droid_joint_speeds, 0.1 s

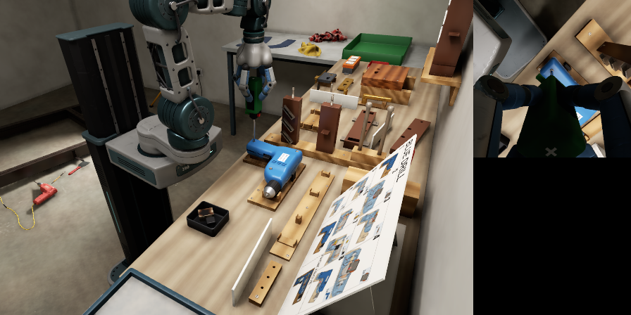R joints 10 -91 -14 117 -1 77 77, 258 226 241, 0 0 -100, 99 10 0, 34, tips 0 -27 156, 26 0 156, 0 26 157, -27 0 156. Torso joints 575. Base. Camera 802 -538 624, -53 65 -55, 79 61 -3

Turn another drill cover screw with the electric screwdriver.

[-0.01, 0.01, 0.00, -0.02, 0.00, 0.02, -0.01, 0.88, 0.000, 0.000, 0.000, 0.000, 0.000, 0.000, 0.000, 0.000, 0.000, 0.000, 0.000, 0.000, 0.000, 0.000, 0.000, 0.00]
